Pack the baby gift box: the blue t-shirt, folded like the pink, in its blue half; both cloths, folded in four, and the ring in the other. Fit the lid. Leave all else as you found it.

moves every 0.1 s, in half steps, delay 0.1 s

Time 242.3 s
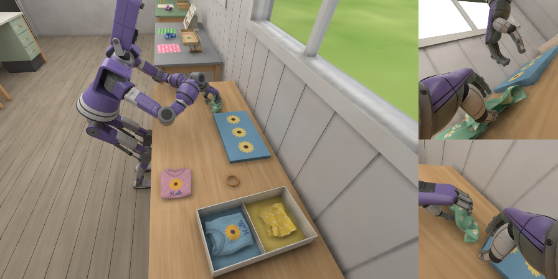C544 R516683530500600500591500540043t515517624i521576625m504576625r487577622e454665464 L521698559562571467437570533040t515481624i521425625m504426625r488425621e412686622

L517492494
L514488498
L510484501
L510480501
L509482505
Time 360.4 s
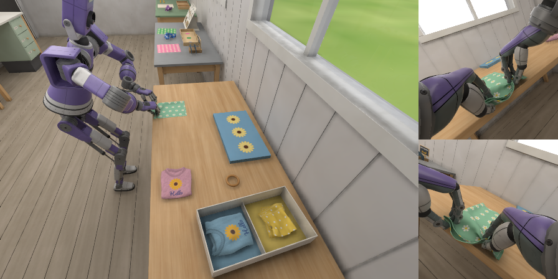C544 R420704524516594530588473539002t515538626i521555627m504555626r487553622e407624440 L410704547539589475410542510006t516466624i521443625m504447625r487442621e350658634

Rt500505498i499495499m500497499 Lt499496500i500505500m500505500r500504500
Rt501518494i498489496m500494497 Lt500495500i500505500r500505500
Rt502531488i498483493m500491495 Lt500494500i500506499r500505500
Rt504540482i498479490m501489494 Li500507498r500505500
Lt501484495i499510497m501506497r500504500
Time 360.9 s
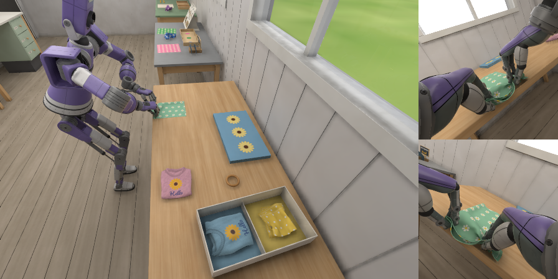C544 R420704524516594530588473539000t516537626i523551626m504553626r488547622e407624439 L410704547539589475410542510000t515464626i521447626m504451627r487449621e350658634

Ri495485492m501489494 Lt503472489i498516494m501509495
Ri497482491 Lt504464482i498521490m501512493
hold
hold
hold
